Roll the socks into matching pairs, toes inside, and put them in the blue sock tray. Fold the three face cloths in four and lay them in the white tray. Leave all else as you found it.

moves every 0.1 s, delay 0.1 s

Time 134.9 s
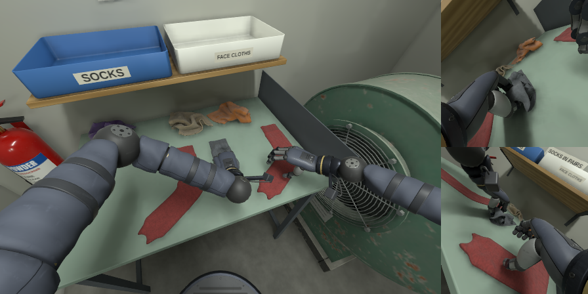C549 R550637342461588526427453550062t515508624i521585625m504585625r488586622l472588609e629580257 L504646350491590542518543411009t515466623i520441626m504442625r487445622l472446609e442577313 E500549

L500502499510500502500t501491498i500509497r500504500l500502500e503516495
L500502499511500502500t500498500i499505499m500504499r500504499e502520493
L500503499511500502500t500501500i500503499m500503499e502522492
L500502500507500501500e500516494
Lt500498500
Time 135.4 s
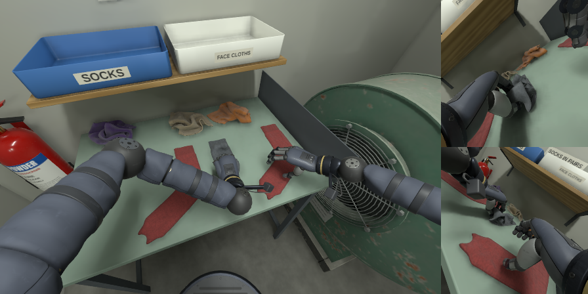C549 R550637342461588526427453550062t515508624i521585625m504585625r488586622l472588609e629580257 L505646350489581557517558420012t516469624i521442626m504443626r487448622l472448609e443585310 E500549

L499501501e498504498
Lt500496500i500504499m500503499e498504498
hold
Lt499497499
hold
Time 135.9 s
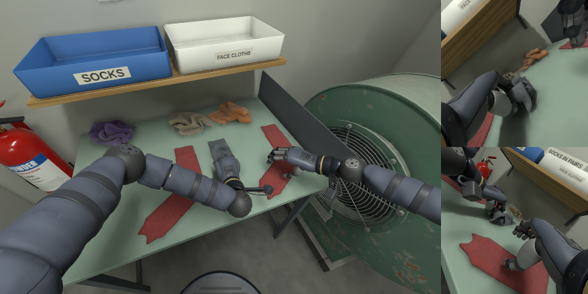C549 R550638342461588526427453550062t515508624i521585625m504585625r488586622l472588609e629580257 L505646350489581558517559421012t516470624i522442626m504443626r487448622l472448609e442587309 E500549

hold
L499500501496499500500
L499498501492499499500
L499495501487500497500
L500493501484500496500
L500493500482499496500
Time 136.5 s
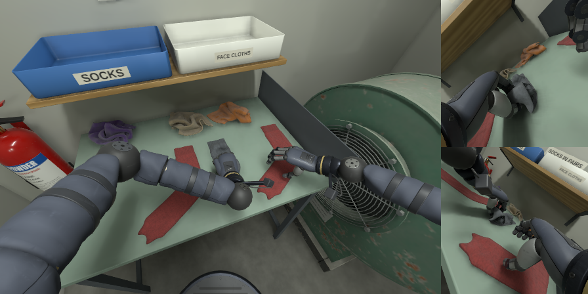C549 R550638342461588526427453550062t515508624i521585625m504585625r488586622l472588609e629580257 L504645350491590543519544412013t515471625i522443626m504444626r487449622l472448609e438584310 E500549

L500493500482499496500t500496500e491488504
L500493501483499496500
L501493502483500496500
L500495502482499496500r500502500l500501500
L500495502482499496500
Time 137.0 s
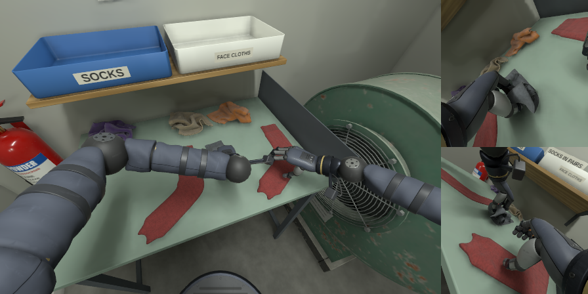C549 R550637342461588526427453550062t515508624i521585625m504585625r488586622l472588609e629580257 L505641349498600508523508403013t516472625i522443626m504444625r487449622l472448609e433579311 E500549

L500495501483499496500m500502500
L500495502483498496500
L501496502482498495500
L501496502482499495500t499494499e500496501
L500497503483499496500i499503500r501502500l500501500e501496501
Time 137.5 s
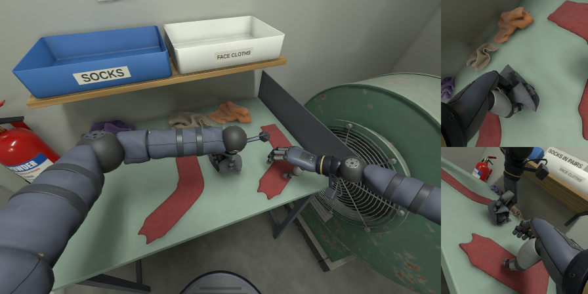C549 R550638342461588526427453550062t515508624i521585625m504585625r488586622l472588609e629580257 L506640349506597479525478406013t516472625i522443626m504445626r487450622l472449609e431578311 E500549

L500498503483498496500
L500500502483498495500m500502499
L500500503483499495500i500504499l501501500
L500501503483499495500t500493499r500502499
L500502503483499495500m500502500
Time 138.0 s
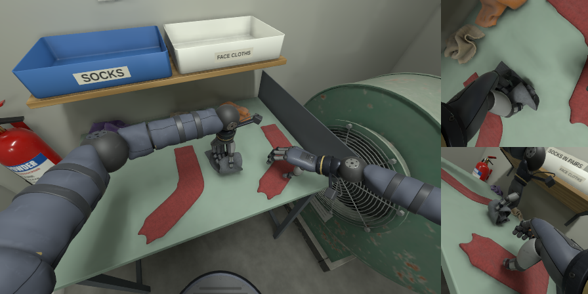C549 R550638342461588526427453550062t515508624i521585625m504585625r488586622l472588609e629580257 L506639349516583447523445420012t516472626i521444626m504446626r488452622l473450609e435579311 E500549

L499504503483499495500
L499504503483499495500i500504499m500503499l500501500
L499505504483499495500m500503499
L500506503484499495500t499492498
L500506502487499496500
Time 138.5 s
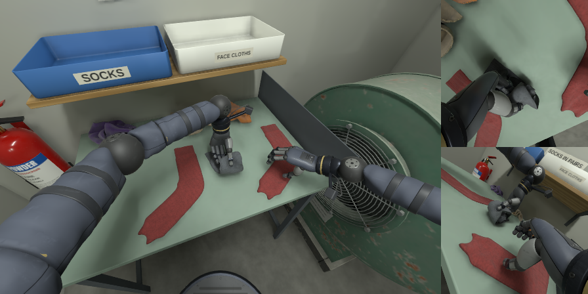C549 R550638342461588526427453550062t515508624i521585625m504585625r488586622l472588609e629580257 L506640350523563426519423439011t516472626i521445626m504447626r487452622l473451609e445581311 E500549

L499504502491499497500e518495501
hold
L499500501499500500500
hold
hold
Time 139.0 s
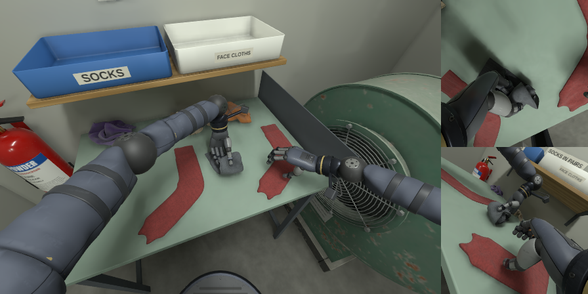C549 R550638342461588526427453550062t515508624i521585625m504585625r488586622l472588609e629580257 L506641350525556421517417446011t516472626i521445626m504447626r487452622l473451609e450580311 E500549

hold
hold
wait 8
L498500499499497500500
L496500498499493500500
L494500498500490500500
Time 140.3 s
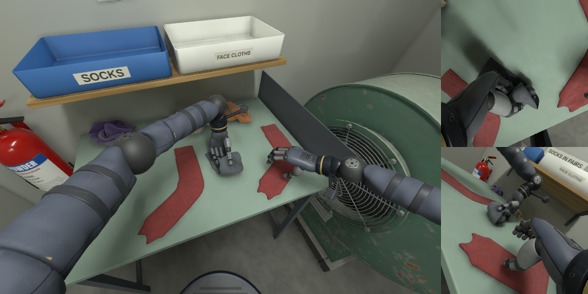C549 R550638342461588526427453550062t515508624i521585625m504585625r488586622l472588609e629580257 L505641350529556422520417448011t516472626i521445626m504447626r487452622l473451609e447580311 E500549

L492500498500488499500
L491500497500487499500
L492501497500487500500
L494501498500489500500
L496500499499493500500
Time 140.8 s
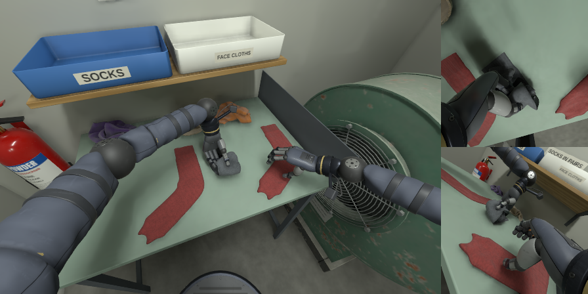C549 R550638342461588526427453550062t515508624i521585625m504585625r488586622l472588609e629580257 L502642349545556431530417453011t515472626i521445626m504447626r487452622l473451609e435584310 E500549

L498499499499497500500
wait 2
L500500500500500500500
hold
Ll500499500
L499498501501501501500t500500499i500494501m500492501r499490502l496490502
L498497503503501502500t500515500i500477502m500476502r498474503l497475503
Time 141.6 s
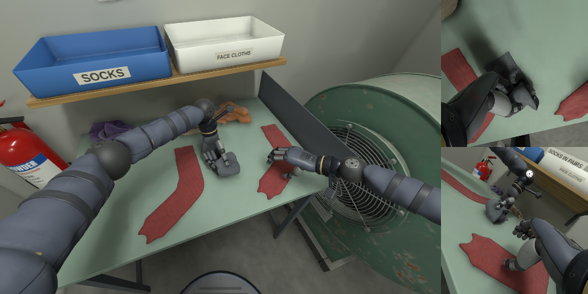C549 R550638342461588526427453550062t515508624i521585625m504585625r488586622l472588609e629580257 L501641350546557432532418453016t515473625i521442627m503443626r487447623l471446611e434584310 E500549

L498497504503501502500t500525499i500467500m501468500r497459500l498463500
L497497504503502502500t500525499i499474499r501470499l501468497
L497497504503502502500t500515498i499482497m501485498
L497498504504502502500t500506499i500491498m500486498r502491498l503490497
L497498503506502503500i500493498m500488498
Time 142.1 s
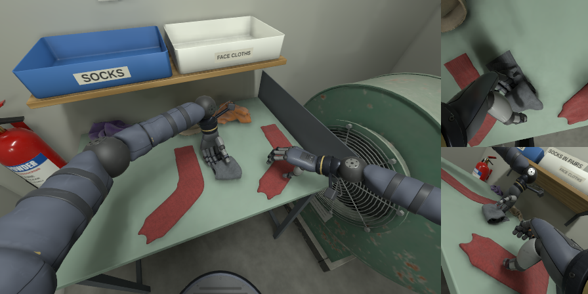C549 R550638342461588526427453550062t515508624i521585625m504585625r488586622l472588609e629580257 L500640352542563435534423446073t515499624i521410626m504411625r487410622l471408608e433582310 E500549

L498497502509502505500i500494499m500489499
L499496501511501507500m500492499
L499495500512501508500e493489503
L500495498513502508500i500501500m499500500
L501495498514502508500i500502500m500504501
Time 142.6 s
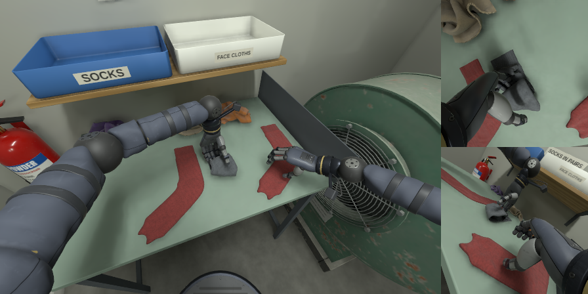C549 R550638342461588526427453550062t515508624i521585625m504585625r488586622l472588609e629580257 L499638352530581450541441430080t515499624i521406625m504402624r487407621l472406608e430578311 E500549

L501494497513502508500m500506501
L501491497513501508500i500502501
L501491496513501507500
L502492495513502507500
L503492494514502508500
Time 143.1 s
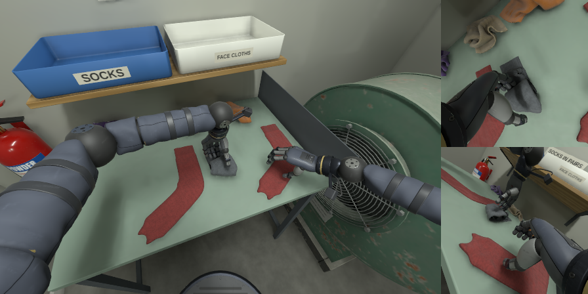C549 R550638342461588526427453550062t515508624i521585625m504585625r488586622l472588609e629580257 L499634351517594471546467418077t515499624i521408626m504407625r487407621l472406608e428574312 E500549

L504492493514502508500
L503493493513502507500
L503494493513502507500
L503495493514501507500e509492503
L503495493513501507500
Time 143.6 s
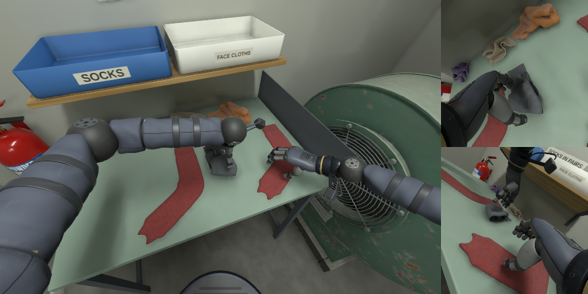C549 R550637342461588526427453550062t515508624i521585625m504585625r488586622l472588609e629580257 L500632349504600493546492411077t515499624i521408626m504407625r487407621l472406608e431570313 E500549

L502497496508501504500
hold
hold
hold
hold
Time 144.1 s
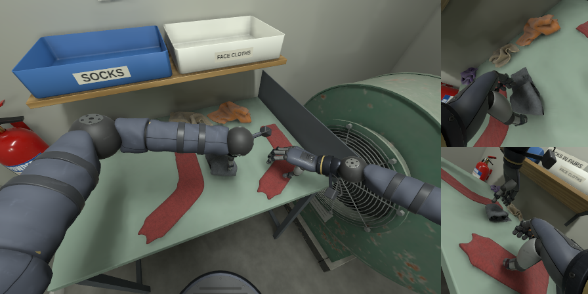C549 R550637342461588526427453550062t515508624i521585625m504585625r488586622l472588609e629580257 L501631348501600500545500411077t515499624i521408626m504407625r487407621l472406608e433569314 E500549

L500503501503502502500t500504500i500496500m500496500r501496500l500496498
L501507503506505503500
L501512503509508504500r500497500
L501515503510509504500l500499500
L501517502508506503500
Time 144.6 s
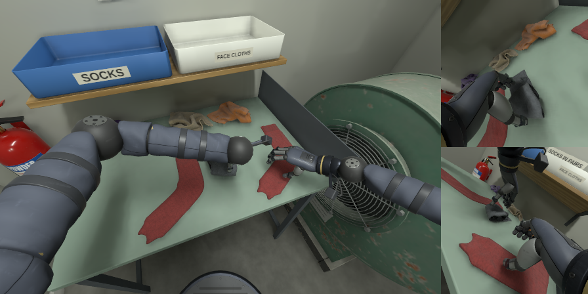C549 R550637342461588526427453550062t515508624i521585625m504585625r488586622l472588609e629580257 L501636350495599514535515407084t515503624i521404626m504404625r487403621l472402606e434571314 E500549

L501517500506502502500
L500517499504501502500
L500517498503500501500
L500513498502500501500
L500509498502500501500e504503499
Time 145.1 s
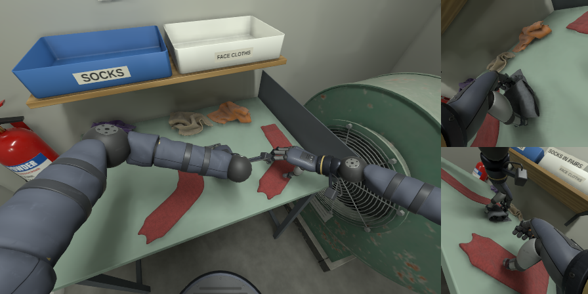C549 R550637342461588526427453550062t515508624i521585625m504585625r488586622l472588609e629580257 L501644350493598520533521408084t515503624i521404626m504404625r487403621l472403606e436576312 E500549

L500505499501500500500e503500500
hold
hold
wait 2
L500500500501500501500t500495500i500503499m500505500r500505500l500503501
L500500500503500501500t500487500i500510499m500512500r500512500l500510503
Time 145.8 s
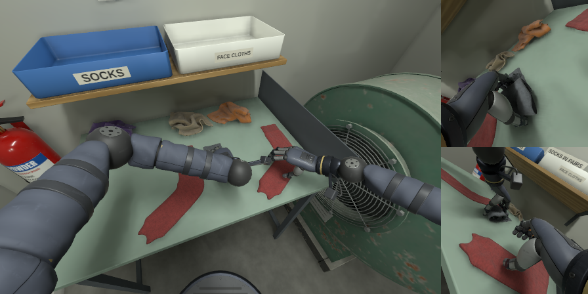C549 R550638342461588526427453550062t515508624i521585625m504585625r488586622l472588609e629580257 L501645350493598521533522408084t515503624i521404626m504404625r487403621l472403606e437576312 E500549

L500501500503500501500i500511500m500512500r500512500
Lt500488500i500513500m500512500r500512500l500510502
L500500500502500500500t500489500i500513500m500512500r500512500l500514501
L500500500502500500500t500489500i500512500m500512500r500512500
L500500500502500501500t500490500i500512500m500512500r500512500l500511500
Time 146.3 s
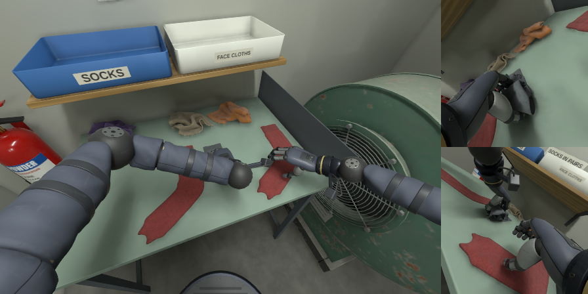C549 R550638342461588526427453550062t515508624i521585625m504585625r488586622l472588609e629580257 L501646350492596525533526409049t515486624i521422625m504422625r487422622l472421610e438577312 E500549

L500500500502500501500t500491500i500512500m500512500r500512500l500510499
L500501500502500501500t500490500i500512500m500512500r500512500l500511500
L499501500502500501500t500490500i500505500m500505500r500505500l500505500
L499501500503500501500t500490500i500506500m500505500r500505500l500505500
L500501499503500501500t502487496i500509497m500505498r500506500l500507500
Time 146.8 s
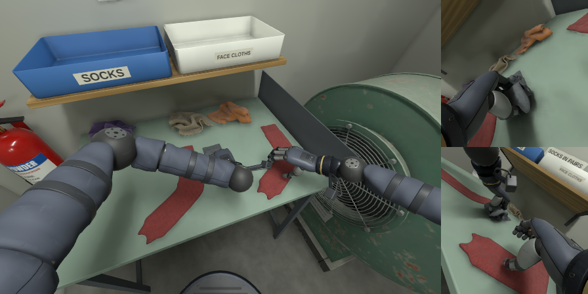C549 R550638342461588526427453550062t515508624i521585625m504585625r488586622l472588609e629580257 L501645350490595529532530410023t515473625i521435626m504436625r487437622l472434609e439577312 E500549

L500501499503500501500t503474490i499518494m500510497r500508500l500508500
L500501500504500501500t504467486i499521492m500512496r500507500l500507500
L500501500504500501500t503472489i499518494
L500501500504500502500t503477491i500516495m501508497
L500501500505500502500t503480493i499514496r501504499l501502500
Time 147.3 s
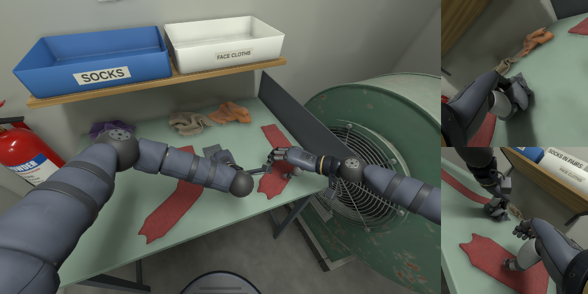C549 R550638342461588526427453550062t515508624i521585625m504585625r488586622l472588609e629580257 L501646350487593536531538413013t515468624i521439626m503440625r487443623l472444609e441578312 E500549

L500501499506500502500t502483495i499513496m501507498r501504499
L500502499506500502500t501487496i499511497m500506498r501505499
L500502500507499503500t501490497i500510497l500502500
L500502500509499503500t501492498i500508498m500505499e512502499
L500502499510500503500t500494499i500507498m500504499
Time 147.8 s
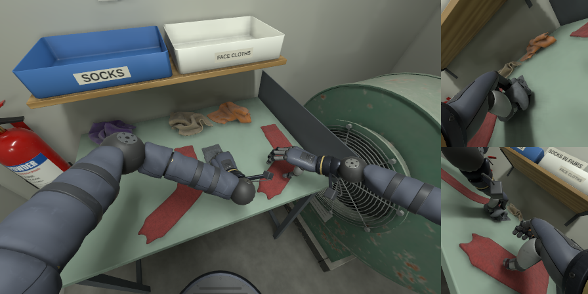C549 R550638342461588526427453550062t515508624i521585625m504585625r488586622l472588609e629580257 L501646350483588545530548418014t515469624i521439626m504441626r487445623l473446610e445580311 E500549

L500502500511500504500t500498500i500505499m500503499
L500503500510500504500t500498500i500504499m500502499e508513495
L500502500506500502500
Le497510496
hold
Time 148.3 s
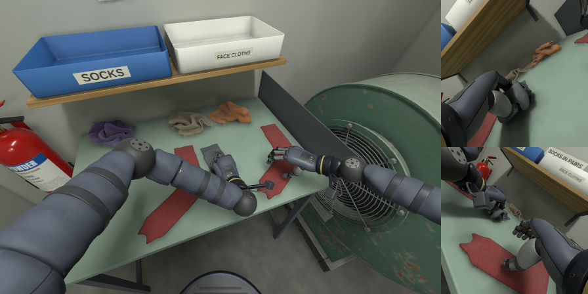C549 R550637342461588526427453549062t515508624i521585625m504585625r488586622l472588609e629580258 L501645351479579558527562426017t516471625i522439626m504441626r488446623l472447609e448584310 E500549

L499502500
hold
hold
L500500501496500499500
L500498500492500497500
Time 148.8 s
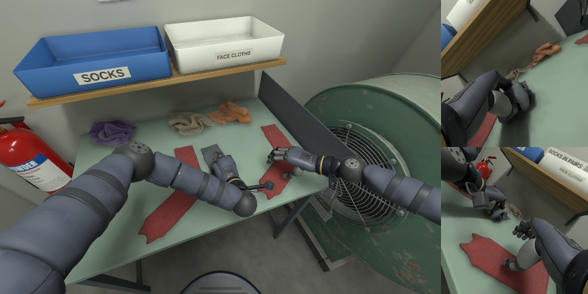C549 R550638342461588526427453550062t515508624i521585625m504585625r488586622l472588609e629580257 L501645350480581555528559424017t516472625i522439626m504441626r488446623l472447609e447585310 E500549

L499496500488499496500
L499494500486499495500
L500493500484499494500
L500493500484500494500r500502499e485489504
L500493501484500494500e485490503
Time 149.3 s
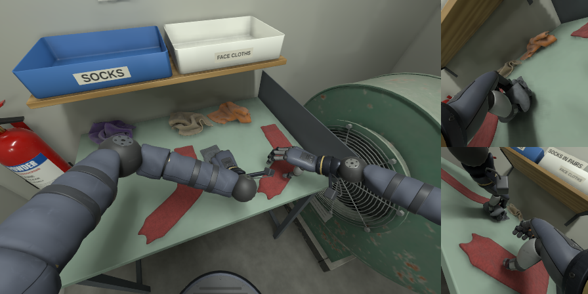C549 R550637342461588526427453550062t515508624i521585625m504585625r488586622l472588609e629580257 L501643349487593534533536413018t516473625i522440626m504442626r488447622l472447609e440580311 E500549

L500493501484500494500e486491502
L500494500484499494500e487493501
L499494500484499494500e488494501
L499495500484500493500
L499495501484500493500
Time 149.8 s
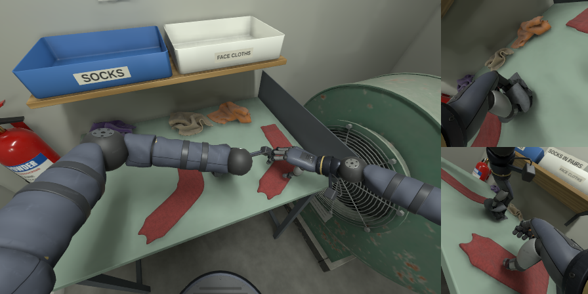C549 R550638342461588526427453550062t515508624i521585625m504585625r488586622l472588609e629580257 L501640348500600502536502407017t516473625i521440626m504442625r487447622l472447609e432577312 E500549

L499496500484499494500
L498496500484499494500
L498496500484500494500
L498497501484500494500
L499498501484500494500
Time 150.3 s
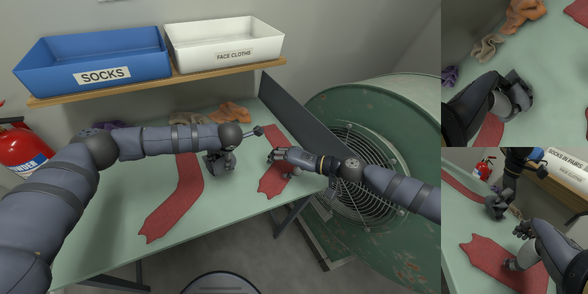C549 R550637342461588526427453550062t515508624i521585625m504585625r488586622l472588609e629580257 L501638347511596472535470411017t516473625i521441626m504442625r487447622l472447609e429577311 E500549

L499499501484499493500
L499500502484499493500
L499501502484499493500e502501500
L499503502484499493500
L499503503484499494500
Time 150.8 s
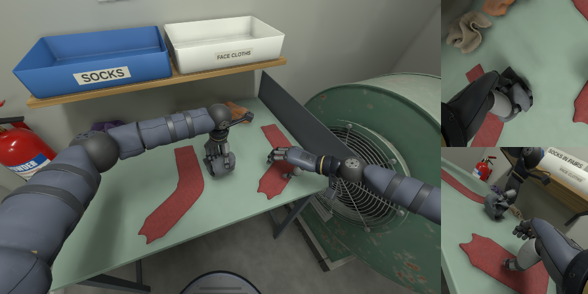C549 R550638342461588526427453550062t515508624i521585625m504585625r488586622l472588609e629580257 L501638347522583449531444423017t516473625i521441626m504442625r487447622l472447609e429578311 E500549

L499505502484499494500
L498505503485499493500
L498506503485499493500
L498507503485499494500
L499506502488499495500
